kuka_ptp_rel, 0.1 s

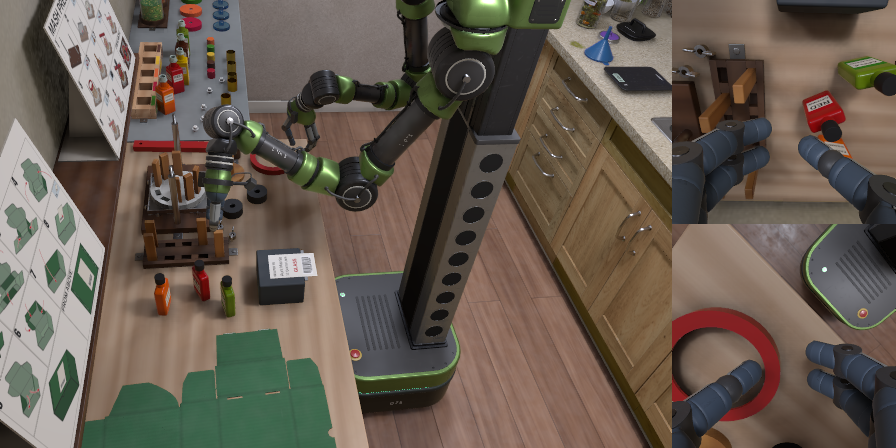R joints -20 -24 133 -34 -87 -125, 340 -195 83, 0 0 -100, -76 64 1, 32, tips 0 -25 145, 12 24 146, -12 24 147. L joints -6 22 102 -45 -111 -107, 593 236 194, 12 1 -99, 7 100 1, 20, tips 0 19 145, 12 -17 146, -12 -17 146. Torso joints 687. Base. Camera 552 1251 1170, -17 -70 -69, -98 15 9

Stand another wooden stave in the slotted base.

R: PTP_REL {A1 -0.26, A2 0.06, A3 -0.01, A4 -0.14, A5 -0.18, A6 0.16}
R: GRIP(31.7)
L: PTP_REL {A1 0.14, A2 -0.04, A3 0.03, A4 0.10, A5 0.07, A6 -0.06}
L: GRIP(20.1)
SET_base({forward 0.0, left -16.7, turn_left 0.05})
